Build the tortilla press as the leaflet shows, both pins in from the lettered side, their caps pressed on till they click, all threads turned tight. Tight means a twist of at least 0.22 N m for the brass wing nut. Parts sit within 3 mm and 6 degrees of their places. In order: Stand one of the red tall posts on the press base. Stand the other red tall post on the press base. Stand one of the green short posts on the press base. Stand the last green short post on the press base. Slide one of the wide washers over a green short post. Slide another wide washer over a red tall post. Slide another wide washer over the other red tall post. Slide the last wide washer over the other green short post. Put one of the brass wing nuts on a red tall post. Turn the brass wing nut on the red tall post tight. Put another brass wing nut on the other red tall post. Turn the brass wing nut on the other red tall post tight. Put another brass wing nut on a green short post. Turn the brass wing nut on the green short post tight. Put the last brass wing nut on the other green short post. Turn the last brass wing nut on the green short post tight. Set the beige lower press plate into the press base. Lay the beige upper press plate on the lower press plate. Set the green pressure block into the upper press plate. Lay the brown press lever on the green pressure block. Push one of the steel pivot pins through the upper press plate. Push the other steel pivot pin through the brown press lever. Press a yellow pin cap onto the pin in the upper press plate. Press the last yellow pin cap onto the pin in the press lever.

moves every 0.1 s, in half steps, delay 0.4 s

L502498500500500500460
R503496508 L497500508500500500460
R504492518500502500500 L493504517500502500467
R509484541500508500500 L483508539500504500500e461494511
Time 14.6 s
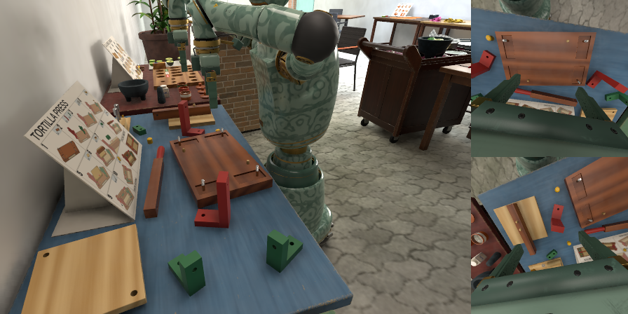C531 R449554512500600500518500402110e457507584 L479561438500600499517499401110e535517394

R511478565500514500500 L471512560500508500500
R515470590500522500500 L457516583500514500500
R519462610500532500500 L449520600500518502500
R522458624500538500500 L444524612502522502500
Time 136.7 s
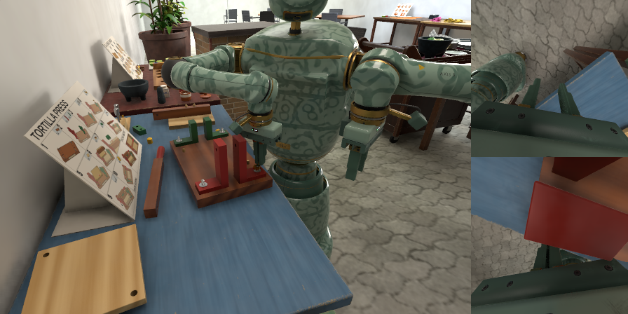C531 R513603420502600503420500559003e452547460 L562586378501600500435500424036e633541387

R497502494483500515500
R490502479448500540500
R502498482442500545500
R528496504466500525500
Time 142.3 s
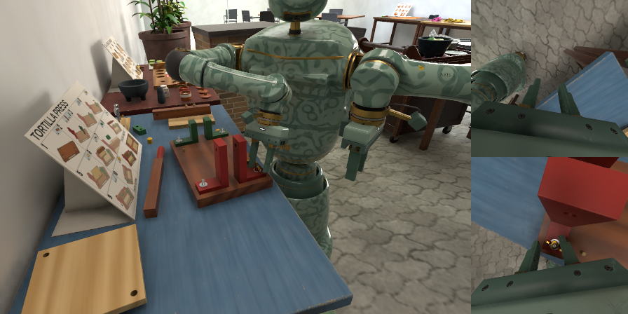C531 R511605416479594472420500559038e457540457 L562586378501600500435501424036e633541387

hold
R500498502500500500462
hold
hold
hold
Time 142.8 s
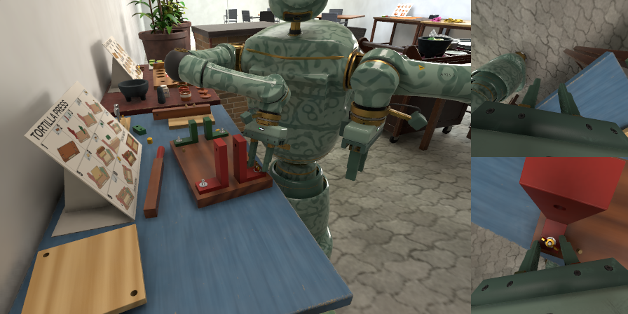C531 R511606417479594472420500559038e456541458 L562586378501600500435500424036e633541387

R502498500500508500500
R502498500500524500500
R502498500500534500500
R502498500500538500500
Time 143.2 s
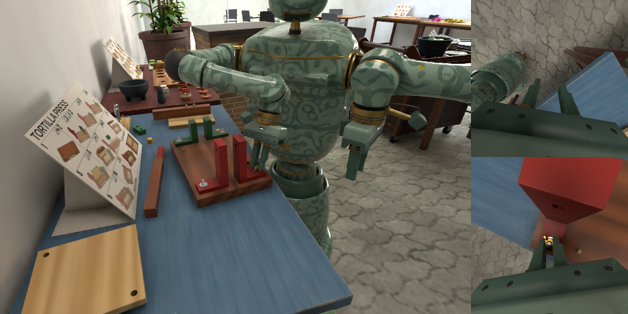C531 R511606417479594473420500559014e456541458 L562586378501600500435500424036e633541387

R502498500500538500500
R502498500500540500500
R502498500500540500500
R502498500500538500500
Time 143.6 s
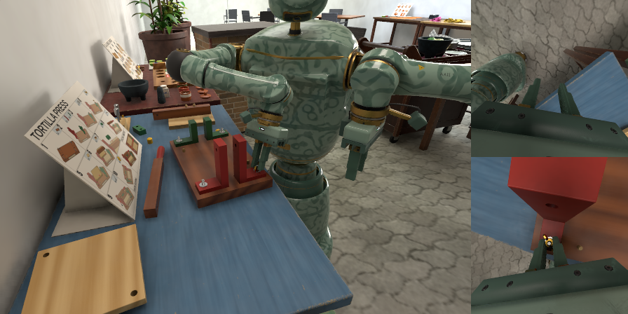C531 R511606417476594476429500570014e458541456 L562586378501600500435500424036e633541387

R502498500500538500500
R502498500500540500500
R502498500500540500500
R502498500500540500500
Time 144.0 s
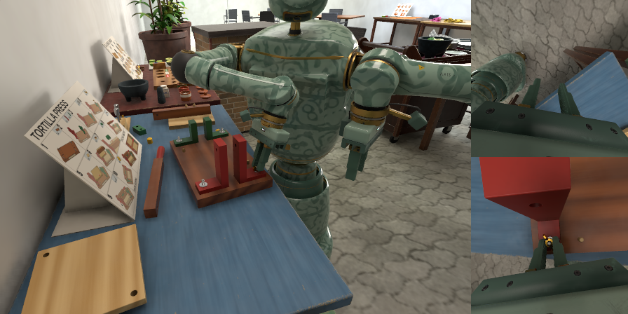C531 R510606417470594483451500587014e462542454 L562586378501600500435500424036e633541387

R502498500500540500500
R502498500500542500500
R502500500500536500500
R502500500500526500500
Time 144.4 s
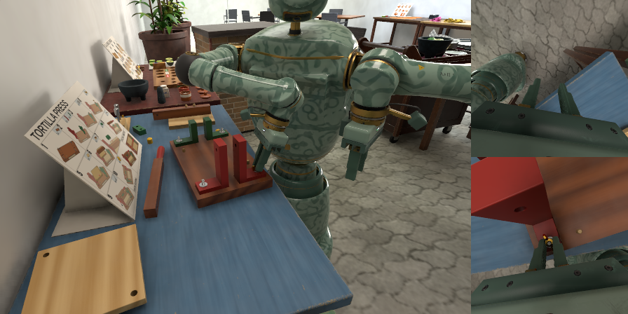C531 R510606417467594492476500597014e465543453 L562586378501600500435500424036e633541387

R502500500502520500500
R500500500500494500500
hold
hold
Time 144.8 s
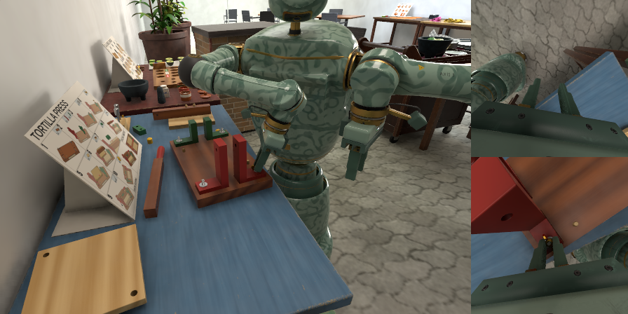C531 R510606417466594500502500600014e467544452 L562586378501600500435500424036e633541387

hold
hold
R500500500500500500520
hold
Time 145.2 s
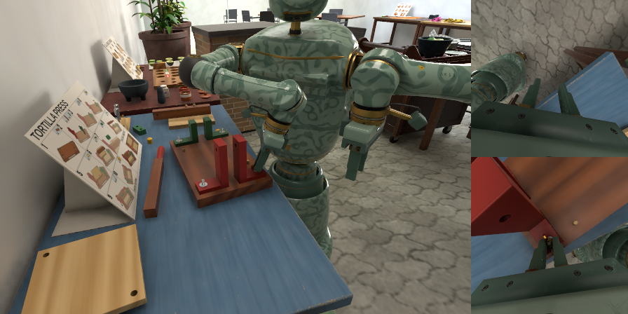C531 R510606417466594500503501600014e467544452 L562586378501600500435500424036e633541387

hold
hold
hold
hold
R500486502
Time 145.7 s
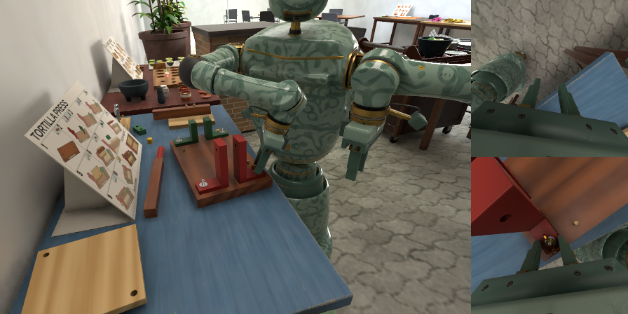C531 R510606417466594500503501600034e467544452 L562586378501600500435500424036e633541387

R500470502
R500446500
R498424502
R487400507500502500500
R473388516500504500482
R449392530502512500500
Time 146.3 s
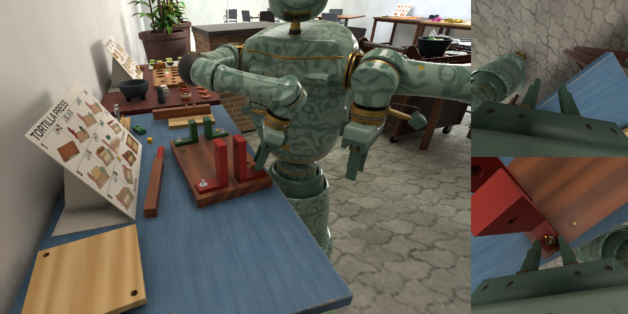C531 R510602417466594500502501600034e466542452 L562586378501600500435500424036e633541387

R426408542502518500500
R405434552500524500500
R393460559502526502500
R386482565502530502500
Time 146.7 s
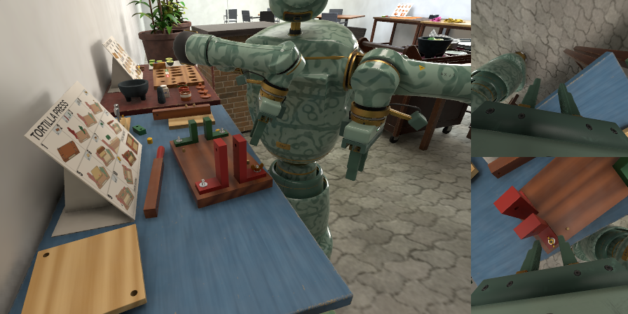C531 R506581419466594501505501600034e464529456 L562586378501600500435500424036e633541387

R386494567502532502500e417504583
R386502571502534502500
R387504573502536502500
R389504575502538502500
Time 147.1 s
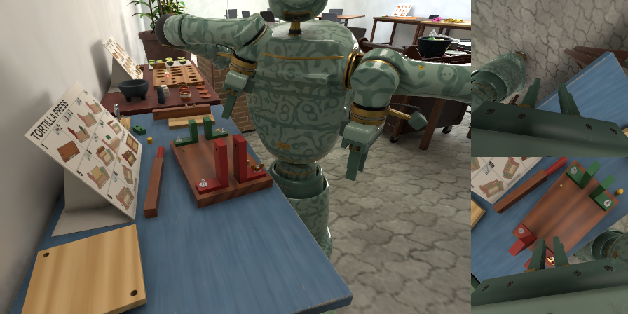C531 R486569430466594506521501598016e450519469 L562586378501600500435500424036e633541387

R389504575502540502500
R391504577502540502500
R393504579502542502500
R395504583502542502500
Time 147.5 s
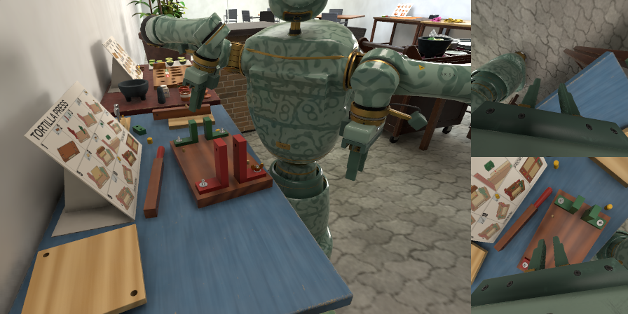C531 R463569444469594514545501589016e434520488 L562586378501600500435500424036e633541387

R394504585502542502500e489500603
R396502586502542502500e496502596
R400502586502544502500
R402502588502544500500
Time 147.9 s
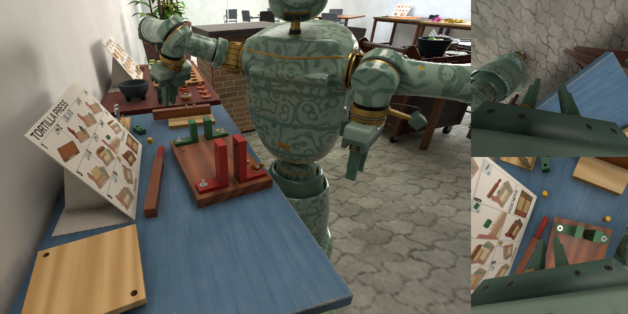C531 R441570460474594523569501573016e425522510 L562586378501600500435500424036e633541387

R402504590502542500500
R404502592504540502500
R406502594504540502500
R408502595504538502500
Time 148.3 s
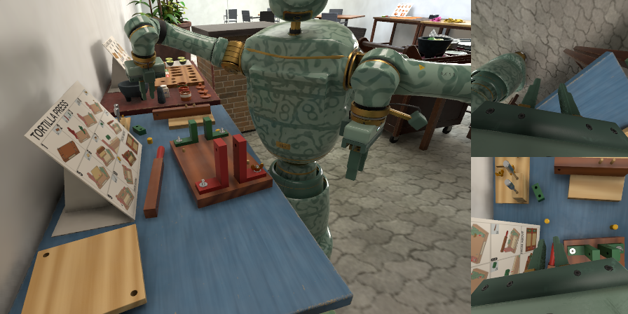C531 R420570477482594530587501549016e423524530 L562586378501600500435500424036e633541387

R410502597502538502500
R412502597502536502500
R413502599504532500500
R413510599504530500500
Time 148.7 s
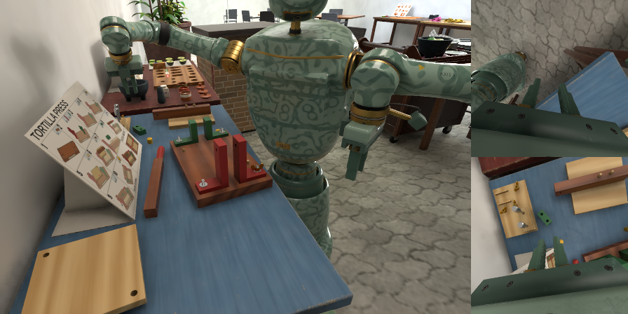C531 R400570496493594534598500521016e424527545 L562586378501600500435500424036e633541387

R415520599504528502500
R422544594504526502500
R431566584504524502500
R446592566504518502500
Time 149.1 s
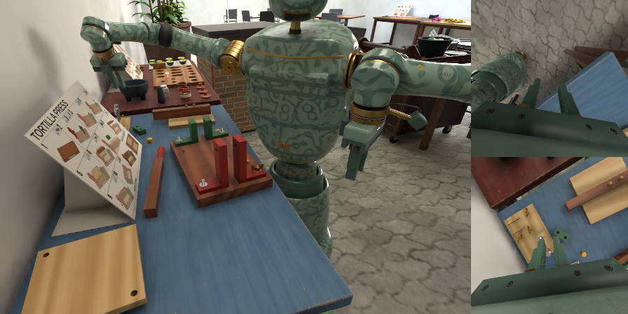C531 R382571515502594535600499497016e426530551 L562586378501600500435500424036e633541387

R462606547504510502500
R477604530
R487590517
R495564508
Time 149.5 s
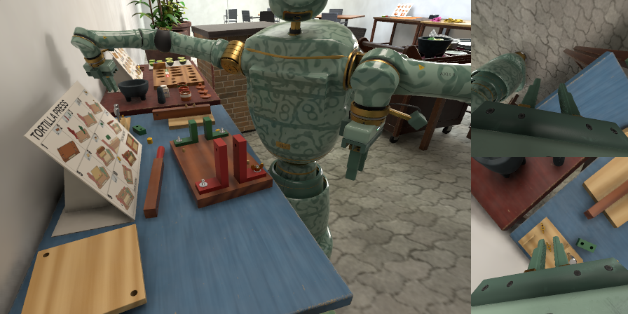C531 R366581533509594534598499479016e424535550 L562586378501600500435500424036e633541387

R498538504
R500518502500500502500
hold
hold
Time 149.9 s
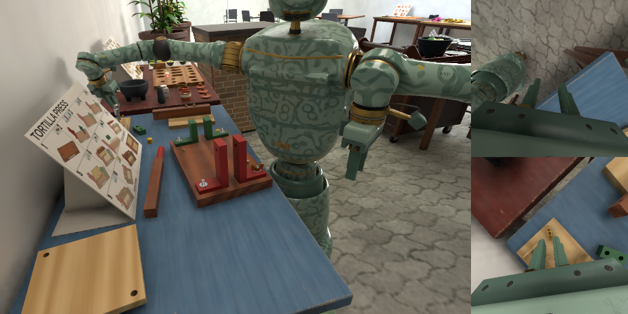C531 R362601537510593535597499476016e422542548 L562586378501600500435500424036e633541387

hold
hold
hold
hold
R500518500
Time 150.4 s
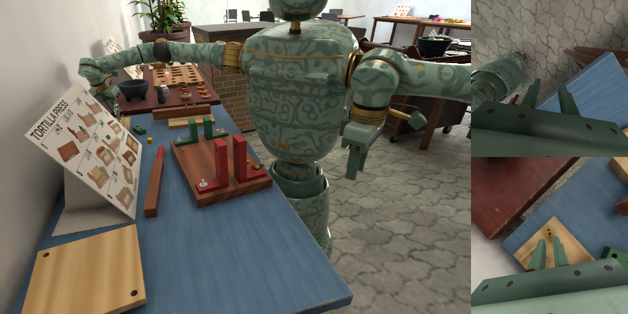C531 R362605538509593535597500476016e422544548 L562586378501600500435500424036e633541387

R500536500
R500542502
R502536502
R502520500
R500506500500500500500
hold
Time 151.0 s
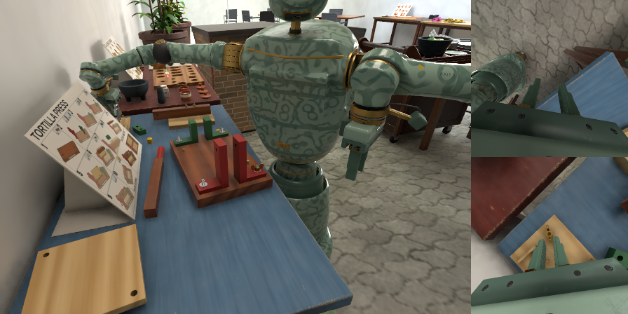C531 R362610537509593535597500476016e422545547 L562586378501600500435500424036e633541387

hold
hold
R502500500500500500484
hold
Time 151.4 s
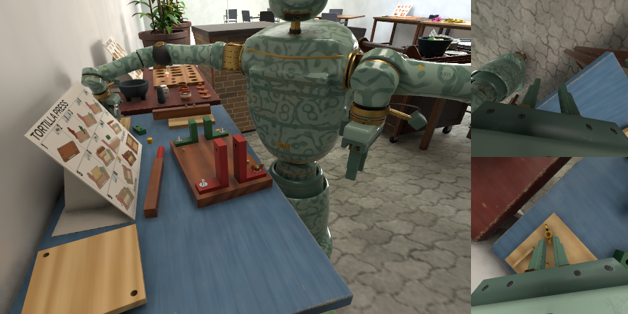C531 R362614537509593535597500475016e422547546 L562586378501600500435500424036e633541387

hold
R500498502
hold
hold
hold
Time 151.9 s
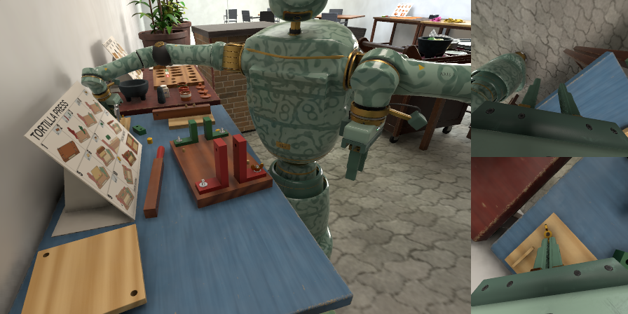C531 R362614537509593535597499476003e422547546 L562586378501600500435500424036e633541387

R500488500
R500472500
R502446500
R506424497500498500500
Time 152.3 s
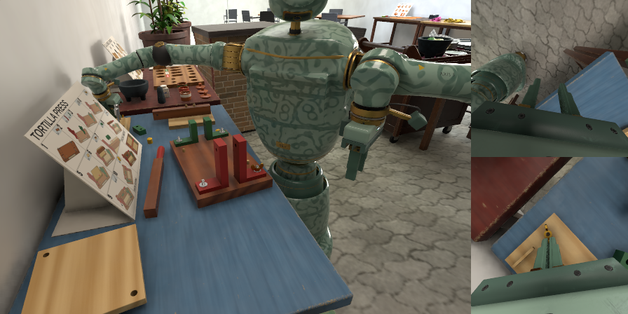C531 R362614538509593535597499476003e422547546 L562586378501600500435500424036e633541387

R513402485500490498500
R523388470502478498500
R534394451502456498500
R546410434500434500500
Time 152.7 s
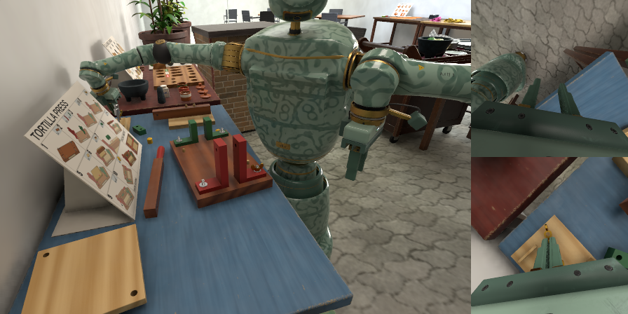C531 R362606537509593535597500476003e422545547 L562586378501600500435500424036e633541387

R555436422500422498500e510504527
R557460417500420498500
R555482416500420498500
R553490418500418500500
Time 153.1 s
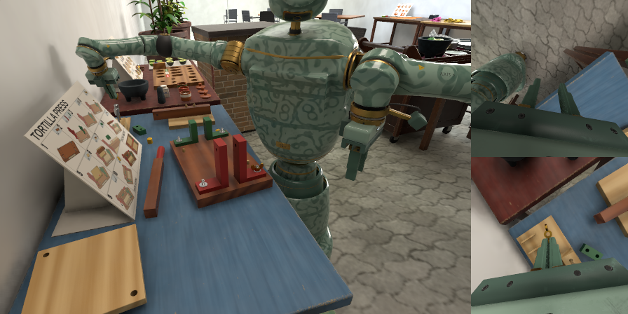C531 R367584530500593537600500499003e424540552 L562586378501600500435501424036e633541387

R553498422500418500500
R551502424500416500500
R549504424498416498500
R548502426498418498500
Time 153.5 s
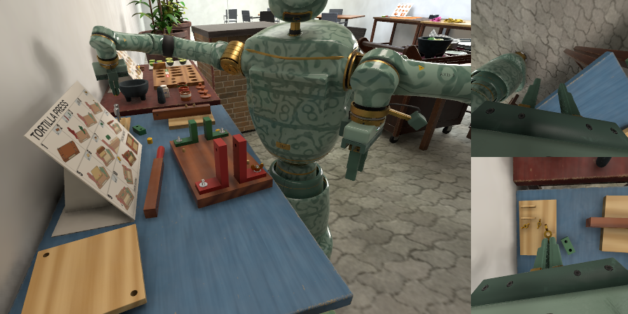C531 R378577513479593531584501554003e426541556 L562586378501600500434501424036e633541387

R548502426498418500500
R548502428498416500500
R548502428500416500500
R550502430500418500500
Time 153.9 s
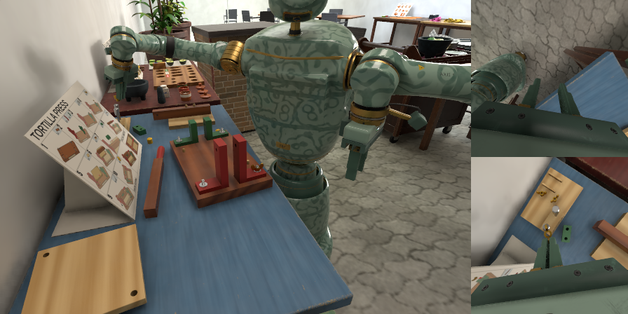C531 R389577497465593515539500592003e426542557 L562586378501600500435500424036e633541387

R550502430498416498500
R552502430498416498500
R552502432498416500500
R554500432498416500500
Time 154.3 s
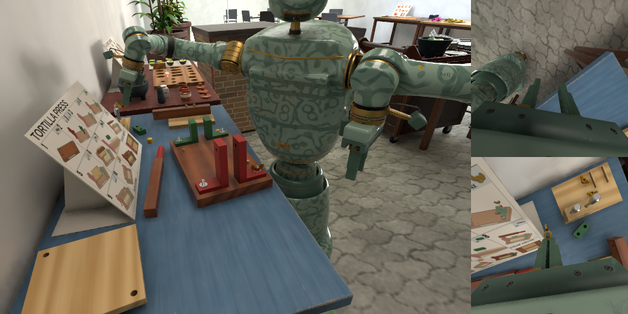C531 R399578482462592493482500598003e426542557 L562586378501600500435500424036e633541387

R554500434500416498500
R554502434500418498500e493476469
R556502434498418500500
R556500436498418500500
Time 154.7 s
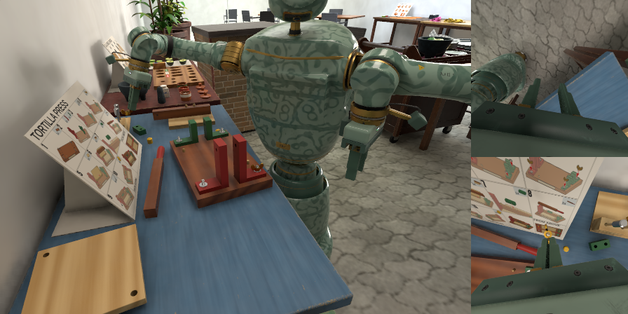C531 R409578468472592473430499571003e425541554 L562586378501600500435500424036e633541387

R558502437500416498500
R558500437500416498500
R560500437498416500500
R560500437498418500500e495478419
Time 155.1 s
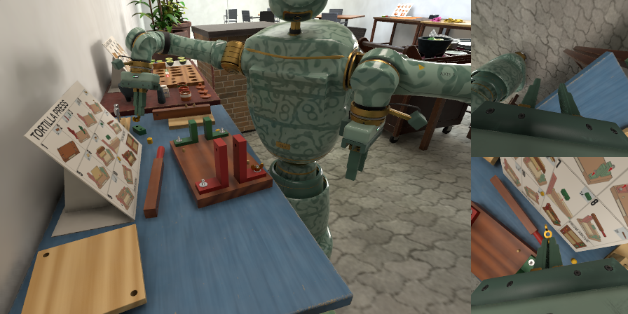C531 R420578455491592463402499520003e423536548 L562586378501600500435500424036e633541387

R560502437500418498500e499476412
R560502437500418498500e504480404
R562502435500418498500e511484397
R564498433498418500500
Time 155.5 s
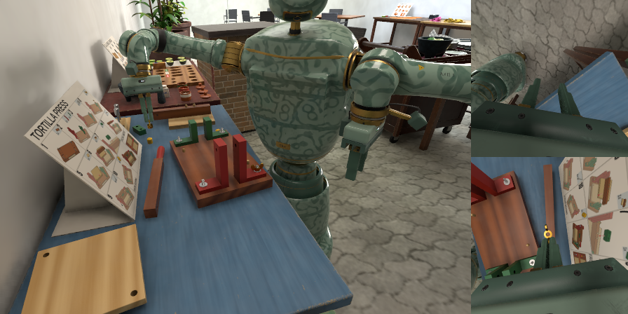C531 R432578442513593465408499461003e421532535 L562586378501600500435500424036e633541387

R566498431498418500500
R566500429500418500500
R569500424500418500500
R571504418498420500500
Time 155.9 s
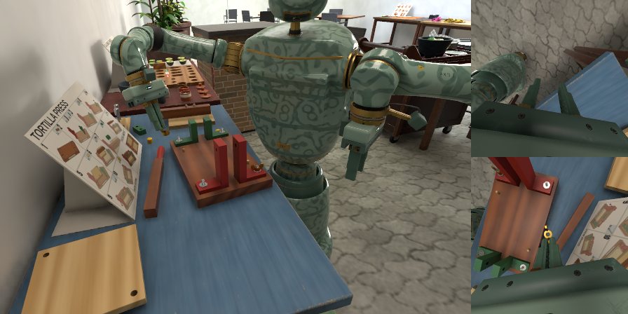C531 R444579428531593480445500416003e422528515 L562586378501600500435500424036e633541387

R571524420498424500500
R562550427500434500500
R542572449500460502500
R520578474498484502500
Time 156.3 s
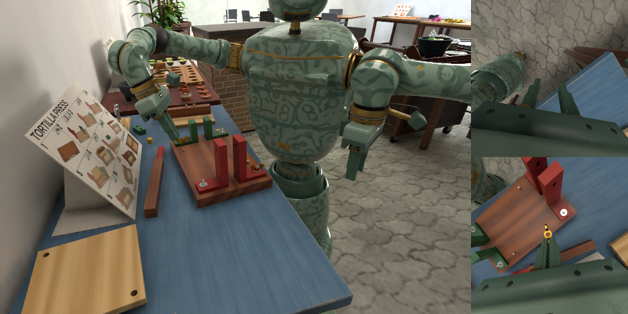C531 R458579413537593501502500400003e431526488 L562586378501600500435500424036e633541387

R502562494
R498538500
R498518502
hold
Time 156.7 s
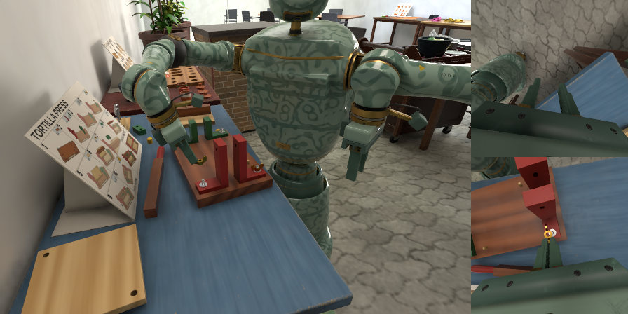C531 R470590399534593515539501408003e449532464 L562586378501600500434500424036e633541387

hold
hold
hold
hold
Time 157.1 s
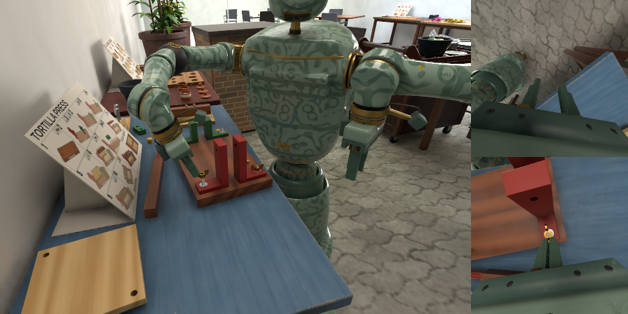C531 R470597399534593514540500408003e449537463 L562586378501600500435500424036e633541387

hold
R502500500
hold
R502504502
R502508502
R502510502
R502510500
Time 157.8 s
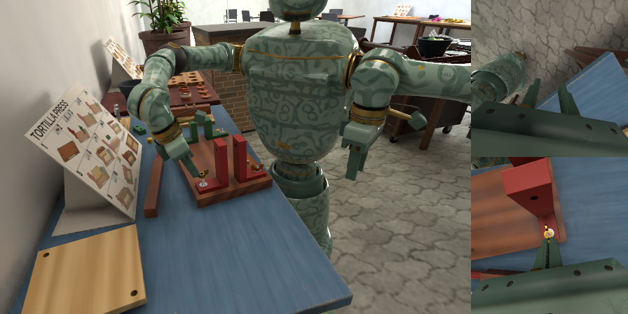C531 R470597399534593514540500408003e449538463 L562586378501600500435500424036e633541387

R500510500
R500510502
R500508502
R500508502
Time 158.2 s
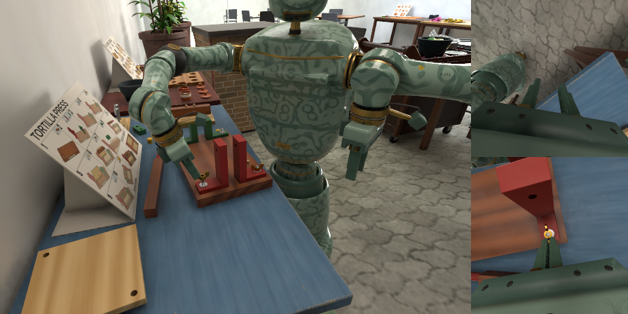C531 R470599399534593514540500408003e449538463 L562586378501600500435500424036e633541387

R500508500
hold
hold
hold
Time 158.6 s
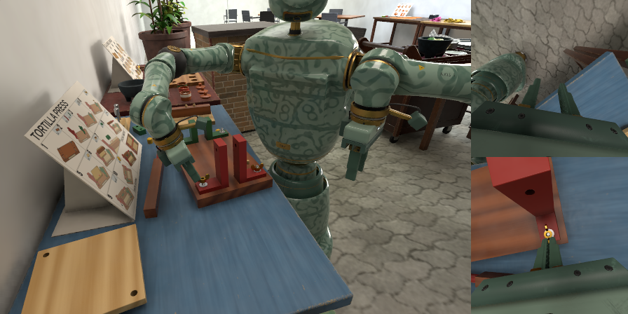C531 R470601399534593514540500408003e448540463 L562586378501600500435500424036e633541387

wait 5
R500498500500500500535
hold
hold
R502500502
R507500507498500502500
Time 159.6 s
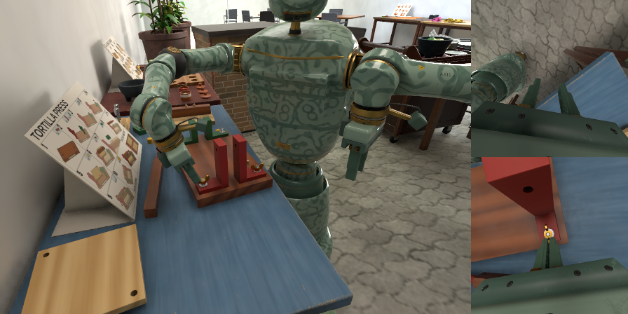C531 R470602399534593514540500408003e448540463 L562586378501600500435500424036e633541387

R519500514498500504500
R511500517498500506500
R481500512
R461500513
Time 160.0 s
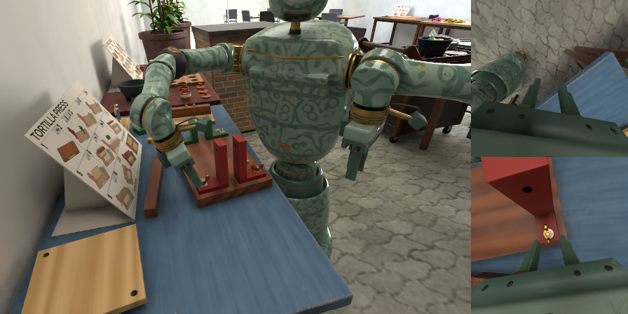C531 R470602399534593515540500408038e449540463 L562586378501600500435500424036e633541387

R464500527
R486500541
R512498547
R535498539
